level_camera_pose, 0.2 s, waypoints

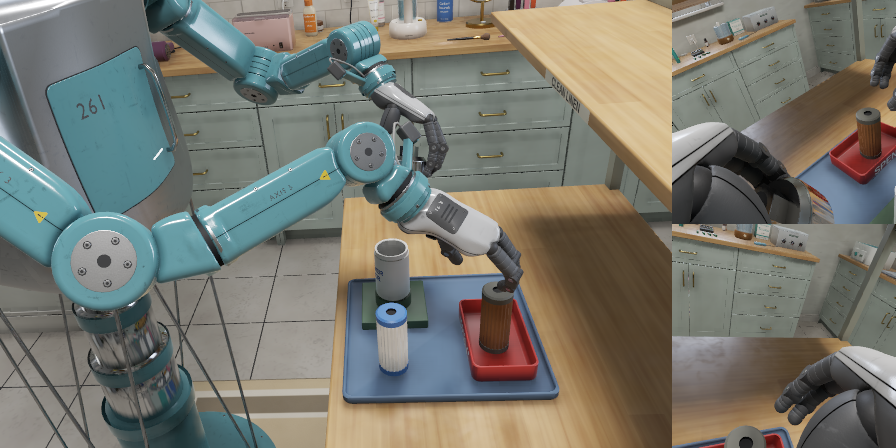R 147 418 568, 29 90 33, 75 0 -66, 55, tips 15 12 124, 21 82 126, 4 82 125. L 83 387 807, -12 92 -38, -96 0 30, 50, tips 16 -14 124, 21 -78 125, 4 -79 126. Base. Camera 1378, -5 51 86, 100 9 0
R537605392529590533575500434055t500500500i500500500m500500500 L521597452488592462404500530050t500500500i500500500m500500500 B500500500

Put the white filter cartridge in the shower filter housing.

R514605387529589534575500434056 L520597452489592462404500529035t502470493i499520496m501512497 B499500500
